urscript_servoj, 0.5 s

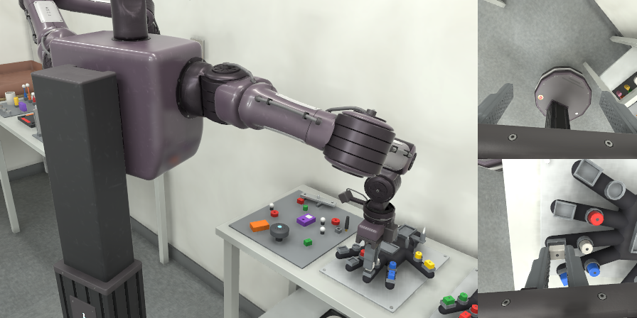R joints 96 109 -120 108 -67 -9 6, 258 -515 80, 0 0 -100, 99 -14 0, 18. L joints 146 53 -140 117 -76 27 166, 424 286 315, 0 0 -100, 39 -92 0, 110. Torso joints 799. Base. Camera -679 -684 747, 79 45 -41, 50 -87 1
servoj([1.6695, 1.8945, -2.0929, 1.8861, -1.1667, -0.1616, 0.1106]) # right
rq_move(212) # right
servoj([2.5518, 0.9331, -2.4348, 2.0376, -1.3262, 0.4656, 2.8896]) # left
rq_move(0) # left
set_torso([0.799])
set_base([0.000, 0.000, 0.0000])

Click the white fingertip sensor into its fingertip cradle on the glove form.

servoj([1.6463, 1.8545, -2.1503, 1.8485, -1.0830, -0.1551, 0.1056]) # right
rq_move(255) # right
servoj([2.5475, 0.9263, -2.4323, 2.0336, -1.3239, 0.4677, 2.8921]) # left
set_base([0.000, 0.000, 0.0002])
